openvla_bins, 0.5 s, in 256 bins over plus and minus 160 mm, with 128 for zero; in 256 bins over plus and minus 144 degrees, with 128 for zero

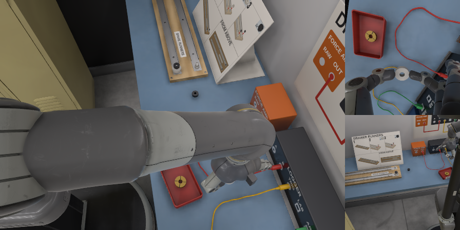R 155 170 734, 7 50 86, 85 -48 21, 31, tips 0 -29 158, 30 111 167, 0 25 160, -30 111 168. Camera 820, -5 -51 -86

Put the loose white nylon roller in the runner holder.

117 55 168 127 121 115 27 128 128 128 128 128 128 128 128 128 128 128 128
